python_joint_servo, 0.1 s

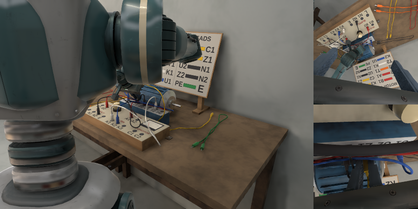R joints 81 22 -106 92 38 -80 108, 570 -122 97, 61 -27 -74, 41 91 0, 11. L joints 122 64 -94 117 113 -74 -26, 421 182 401, 32 -42 -85, 95 19 26, 110. Torso joints 453. Base. Camera -429 -255 456, 93 4 -37, 4 -100 0
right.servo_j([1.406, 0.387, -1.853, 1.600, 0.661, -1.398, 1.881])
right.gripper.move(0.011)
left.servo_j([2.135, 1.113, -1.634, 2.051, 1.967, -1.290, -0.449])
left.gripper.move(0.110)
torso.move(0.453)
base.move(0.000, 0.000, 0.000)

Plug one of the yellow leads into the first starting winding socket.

right.servo_j([1.411, 0.382, -1.848, 1.590, 0.668, -1.397, 1.871])
right.gripper.move(0.000)
